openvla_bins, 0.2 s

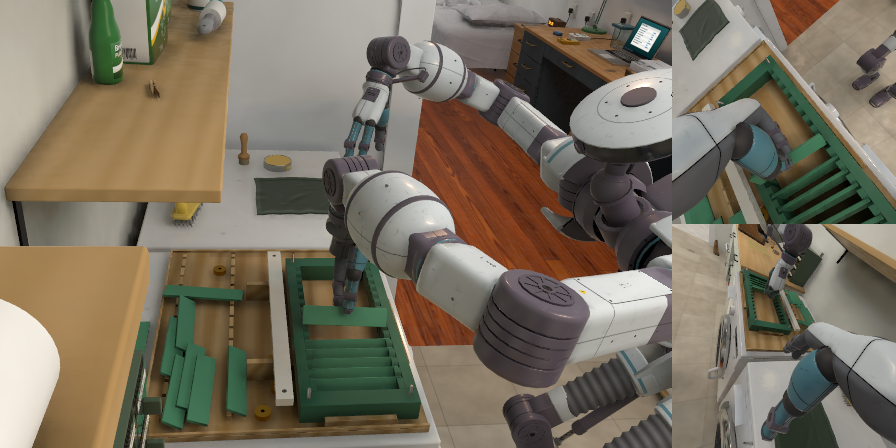R 77 -173 1643, -7 87 48, -47 40 -79, 119, tips 21 -14 152, 34 130 154, 9 130 155. L 22 150 1265, -6 100 -5, 10 -5 -99, 0, tips 22 -47 153, 29 -68 154, 6 -67 154. Base. Camera 825, 7 -87 -48

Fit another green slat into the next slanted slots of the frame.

128 128 128 128 128 128 255 128 128 128 128 128 128 128 128 128 130 131 128 128 128 128 0 128 128 128 128 128 128 128 128 128 128 128 128
